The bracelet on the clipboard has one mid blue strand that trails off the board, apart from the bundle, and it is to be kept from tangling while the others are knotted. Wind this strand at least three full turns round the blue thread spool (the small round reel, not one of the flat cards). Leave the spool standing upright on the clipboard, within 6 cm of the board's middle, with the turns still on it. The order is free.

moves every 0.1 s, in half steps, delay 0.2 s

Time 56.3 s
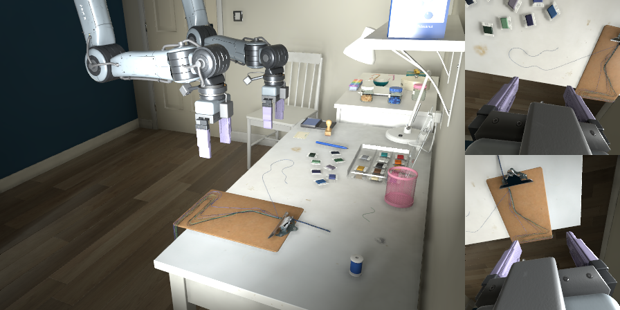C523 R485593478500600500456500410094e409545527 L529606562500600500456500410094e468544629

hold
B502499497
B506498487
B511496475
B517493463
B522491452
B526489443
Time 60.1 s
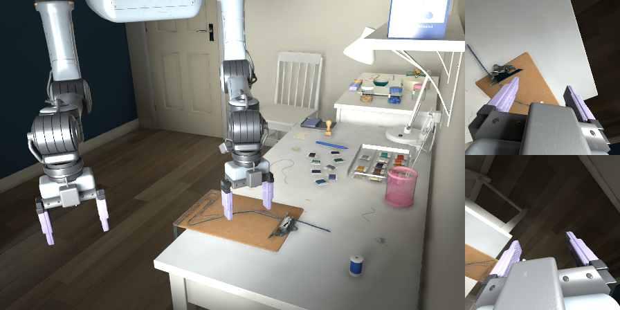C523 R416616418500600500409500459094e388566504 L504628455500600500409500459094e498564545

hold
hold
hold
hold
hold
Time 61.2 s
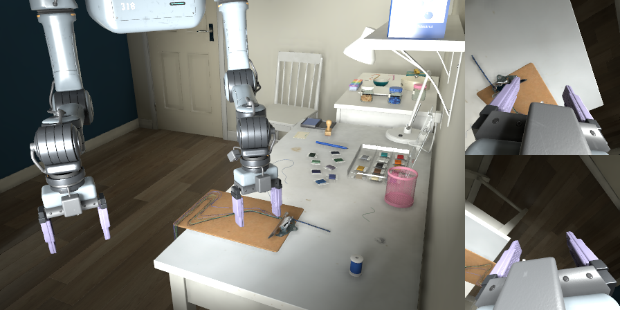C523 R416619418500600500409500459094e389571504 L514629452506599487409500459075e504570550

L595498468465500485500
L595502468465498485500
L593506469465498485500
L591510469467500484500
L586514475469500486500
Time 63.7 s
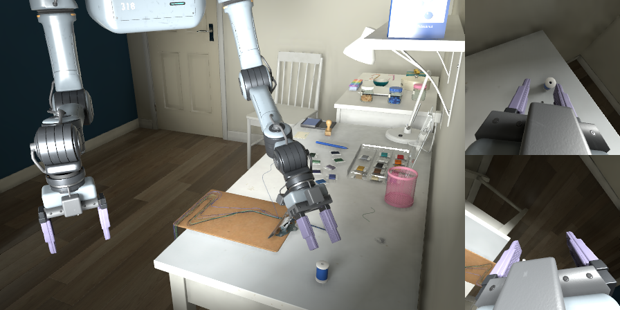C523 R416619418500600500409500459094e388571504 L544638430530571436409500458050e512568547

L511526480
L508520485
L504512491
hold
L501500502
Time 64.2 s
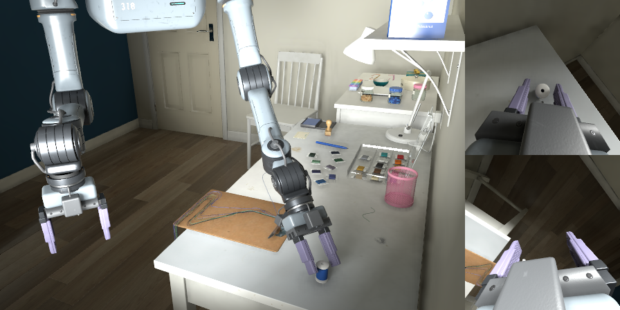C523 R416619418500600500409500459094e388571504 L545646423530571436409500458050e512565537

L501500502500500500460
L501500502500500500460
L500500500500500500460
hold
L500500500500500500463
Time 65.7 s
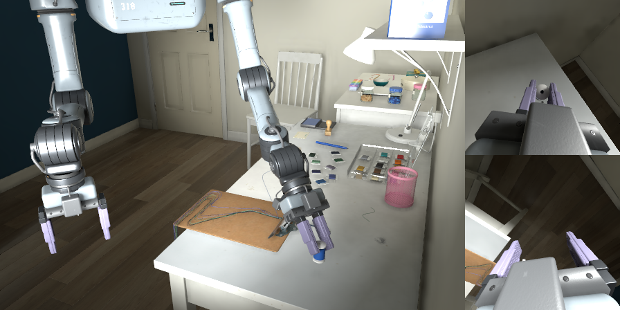C523 R416619418500600500409500459094e389571504 L543635427530571436409500458027e512568547

L499498502
L488494516500502500500
L477490531500506500500
L463486547500508500500
L454482560500510500500
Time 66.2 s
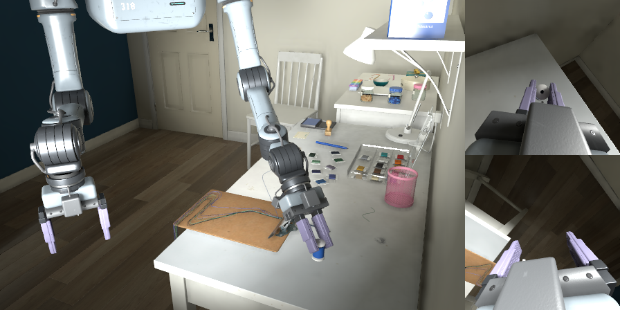C523 R416619418500600500409500459094e389571504 L541633429529571436409500459027e511569551

L445484571500510500500
L440488576498510501500
L438492579500512500500
L440496578500514500500
L440500578500512500500
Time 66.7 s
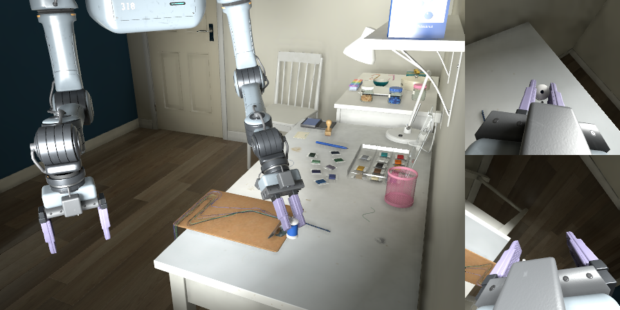C523 R416619418500600500409500459094e389571504 L527629447522571433405500468027e508571574

L438500579500512500500
L438500579500512500500
L440504578500510500500e500478570
L441518574500510500500
L447534566500510500500
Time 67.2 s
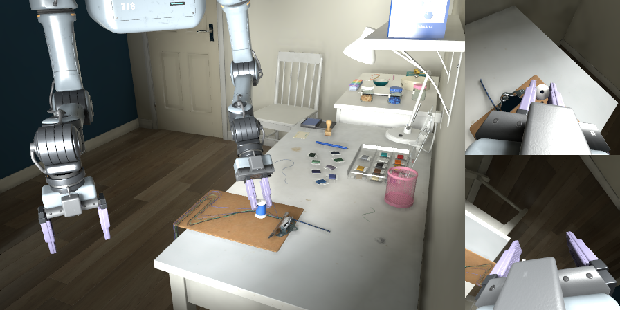C523 R416619418500600500409500459094e389571504 L509629469514571431402500480027e506566596

L463548547500508500500
L479556529
L489546513
L495534505
L499524502
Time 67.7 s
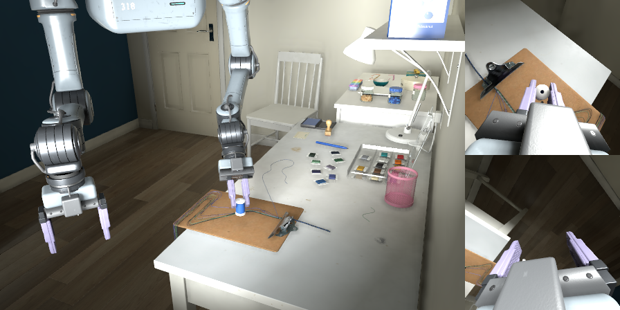C523 R416619418500600500409500459094e388571504 L498640482510571430401500486027e504564602

L499518502500500500523
hold
hold
L500502500
hold
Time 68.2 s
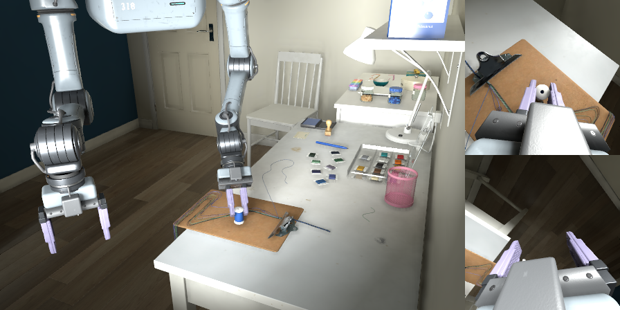C523 R416619418500600500409500459094e388571504 L498645483510571430401500486027e503564600

hold
hold
hold
L498482509
L497462521
L502448537
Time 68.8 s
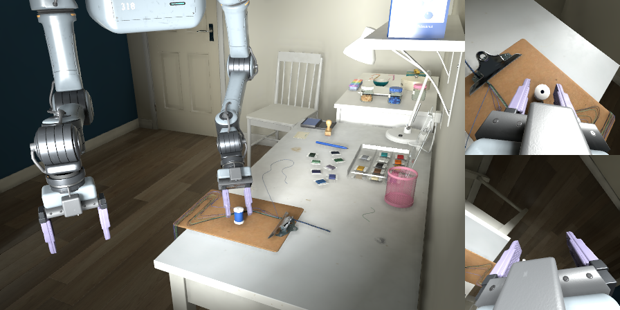C523 R416619418500600500409500459094e388571504 L498645483510571430401500486050e504564601

L507442548502500499500
L518456559510506497500
L529478569520514497476
L540492580526518495500
L545498589528520497500
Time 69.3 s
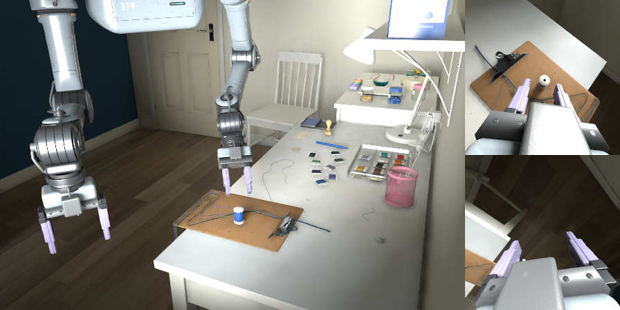C523 R416619418500600500409500459094e389571504 L500632496508575434401502489050e511555615

L546498593528520497500
L548498593528520497500
L547502589530520496500
L546506587529520494500
L544510586528520495500
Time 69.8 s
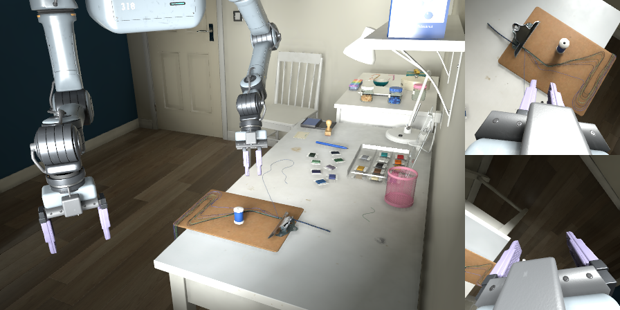C523 R416619418500600500409500459094e389571504 L512631521501589455401505509026e532538624

L544512586526518497500
L546516587524516498500
L547520591522514496500
L550526592522514496500
L547528589522514496500
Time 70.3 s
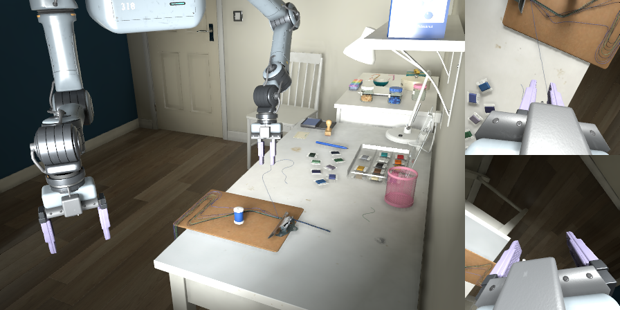C523 R416619418500600500409500459094e389571504 L525635548499598481404504529026e547524625

L544528579520514497500
L538526571518512497500
L529520554514510498500
L519514538510506497500
L510508520
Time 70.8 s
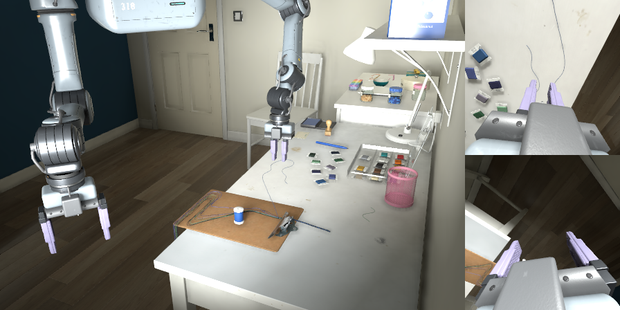C523 R416619418500600500409500459094e389571504 L536642568499600497408501540026e553517623

L502504506502500499500
hold
hold
L502514501500502500500
L505530503500504500500
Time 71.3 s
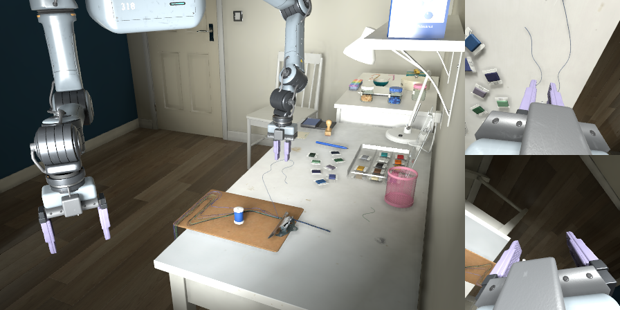C523 R416619418500600500409500459094e388571504 L537643572500600500409500542026e553517623

L504536501
L502534499500502500500
L502526499
L502518499
L501514502
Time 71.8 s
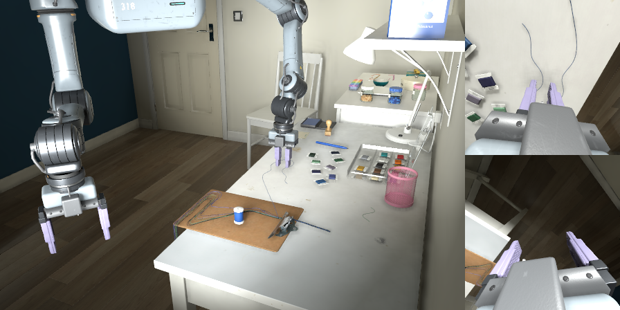C523 R416619418500600500409500459094e388571504 L538652572500600500410500544026e549524622

L500512500
L500508500
L500510500500500500474
hold
hold
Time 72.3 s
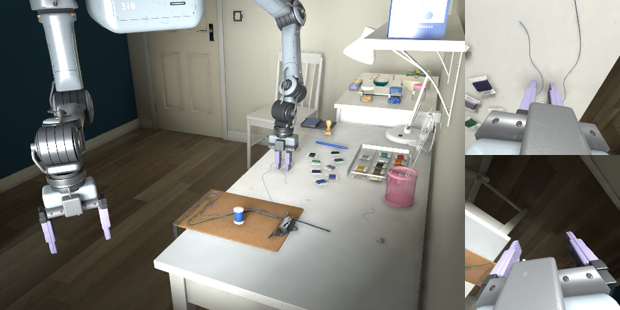C523 R416619418500600500409500459094e388571504 L538653572500600500410500544026e548525622

hold
hold
hold
hold
hold
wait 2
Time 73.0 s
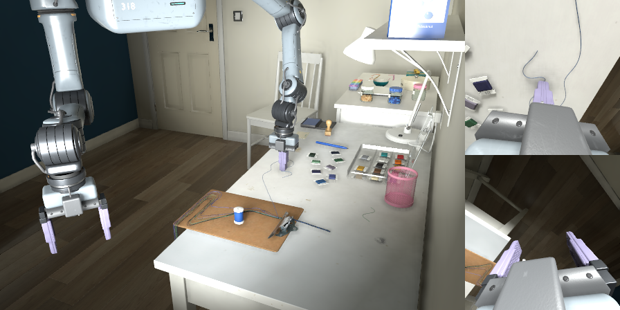C523 R416619418500600500409500459094e389571504 L539653572500600500410500544000e548525622

hold
hold
R498494499 L498506501
R498484499e500484500 L498494501e499490498
R498468501e500466500 L498476501e499472498
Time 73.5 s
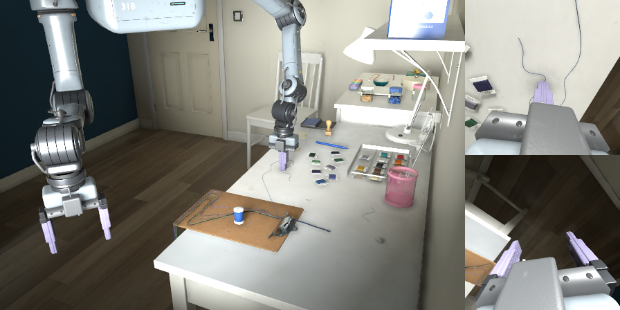C523 R416618418500600500409500459094e388571504 L539653572500600500410500544000e548525622

R500456500e500456500 L502456499e500456500
R502448501e500456500 L502446499e504448501
R500450500e500458500 L500450500e504452501
R500458500e500460500 L500458500e502458499
R500462500e500460500 L498462501e500462500
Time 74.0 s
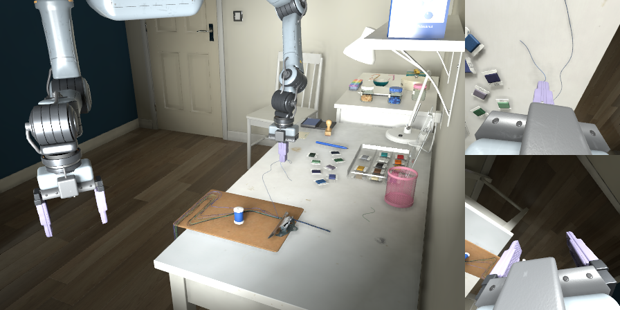C523 R416606418500600500409500459094e389560504 L539642572500600500410500544000e549514622

R500464500e500460500 L500462500e498462501
R500466500e500460500 L500464500e498464501
R500472500e500460500 L500472500e494472500
Re500476500
hold
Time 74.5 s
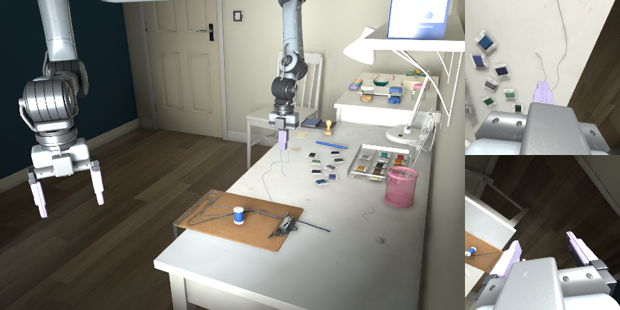C523 R416596418500600500409500459094e388549504 L538632572500600500410500544000e548504622

hold
hold
hold
hold
L479488485495500503500
L458476468488500508500
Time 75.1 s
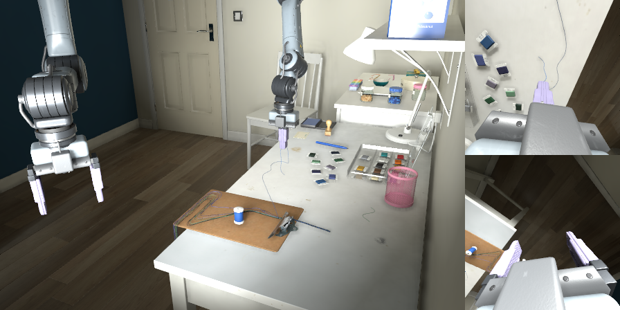C523 R416596418500600500409500459094e388548504 L538632572500600500410500544000e548504622

L437468457480502510500
L422460450476502513500
L412456449475500513500
L409454446473500514500
L407452448473500516500
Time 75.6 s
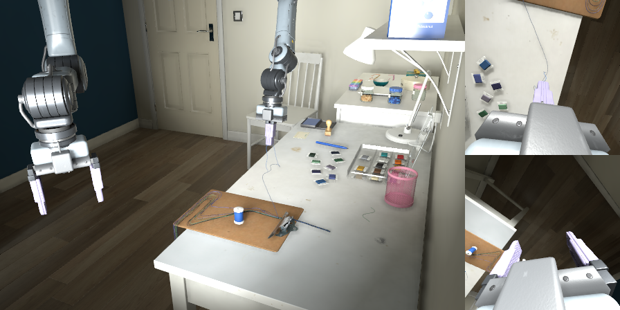C523 R416596418500600500409500459094e388548504 L521622560491598482411500545000e546501626

L409450448473500516500
L411448447473502514500
L411448447473502514500
L413446447473500514500
L415444444473500516500
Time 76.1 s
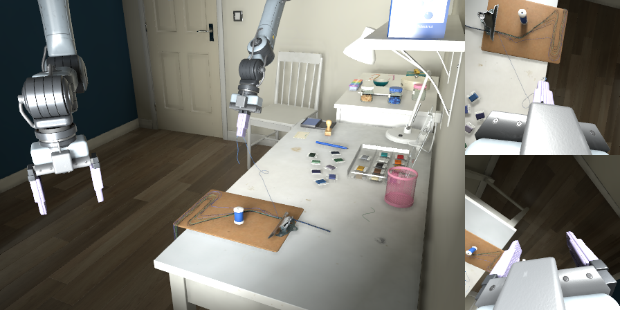C523 R416596418500600500409500459094e388548504 L496608545478588458411500546000e538502631

L416444442473500516500
L419444439473502514500
L421444436473502514500
L424444433473500516500
L427446429473500516500
